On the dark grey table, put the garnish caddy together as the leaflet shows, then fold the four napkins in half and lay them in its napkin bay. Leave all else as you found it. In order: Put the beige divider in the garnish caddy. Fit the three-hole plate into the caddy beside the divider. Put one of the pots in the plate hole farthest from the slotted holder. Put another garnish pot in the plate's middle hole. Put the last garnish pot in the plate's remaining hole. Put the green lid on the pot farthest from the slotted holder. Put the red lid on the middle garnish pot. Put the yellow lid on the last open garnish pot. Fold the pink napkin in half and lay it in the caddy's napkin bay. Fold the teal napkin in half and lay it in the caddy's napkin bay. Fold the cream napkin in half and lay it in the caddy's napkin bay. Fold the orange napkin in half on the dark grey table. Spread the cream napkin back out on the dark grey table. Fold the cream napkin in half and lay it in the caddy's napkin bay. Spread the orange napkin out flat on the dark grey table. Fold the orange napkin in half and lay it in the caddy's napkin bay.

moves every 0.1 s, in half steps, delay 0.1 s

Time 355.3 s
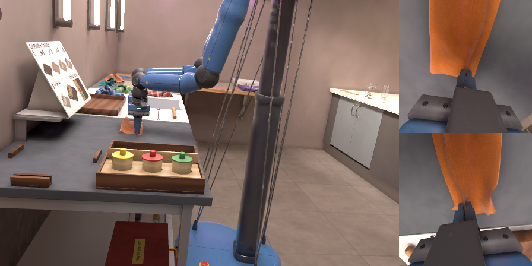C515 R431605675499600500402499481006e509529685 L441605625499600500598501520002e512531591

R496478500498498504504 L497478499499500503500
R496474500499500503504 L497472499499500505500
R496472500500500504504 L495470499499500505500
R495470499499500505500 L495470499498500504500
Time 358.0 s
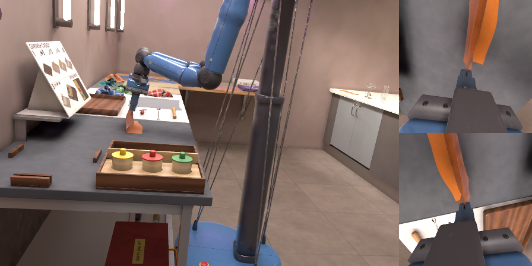C515 R425577674481598497403481485002e515530686 L433577624482598497597519515002e514531590

R485448498499502510500 L480448498497502511500
R483448499499502510500 L477450497497502511500
R483450499498504513500 L476452496499504510500
R482452497497504511500 L476452496499504510500
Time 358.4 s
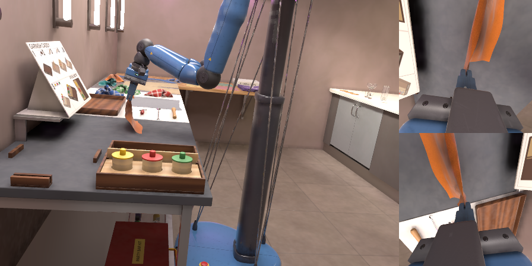C515 R422565674473596497405473487002e514530686 L428566624473596496595527512002e512531591

R479456496499502510500 L475454497499502510500
R475460497500502507500 L473460498498500508500
R470468497500500504500 L467468496499500505500
R466476498499500503500 L465476496
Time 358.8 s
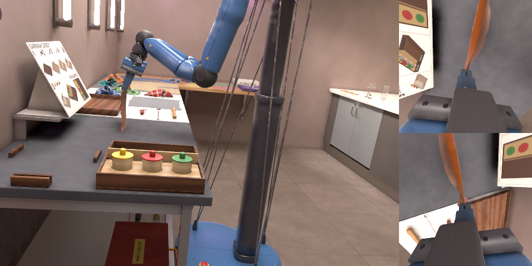C515 R417556673466594496406466489002e509529685 L422556623467594496594533511002e508530593

R467484496 L467484496
R472486496 L475488497
R482490497 L482492497
R490494499 L489492497
